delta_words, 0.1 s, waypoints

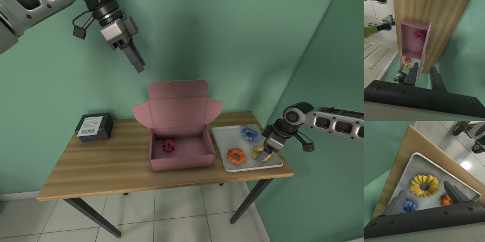R 327 494 364, -11 99 9, -62 0 -79, 95. L -126 180 445, 37 93 4, -10 0 99, 30. Base. Camera 529, 0 68 74, 100 0 0

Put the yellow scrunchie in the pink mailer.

R left 1 down 14 away 1 tipaway 0 close 40 L right 0 B500500500
